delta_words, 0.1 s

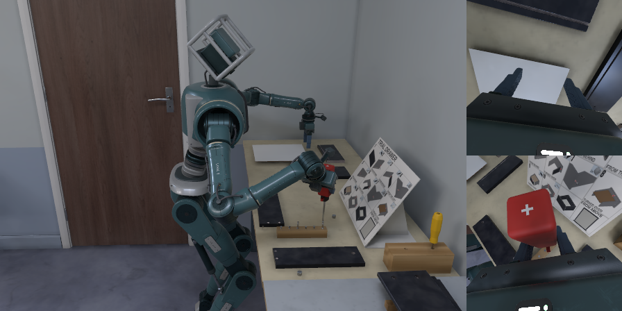R 316 635 1303, 40 70 59, 83 0 -56, 42. L 386 742 2070, -1 100 -1, 0 -1 -100, 84. Base. Camera 829, 0 36 93, 100 1 0

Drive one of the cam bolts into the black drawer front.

R down 1 tipaway 0 close 10 L right 0 B500500500
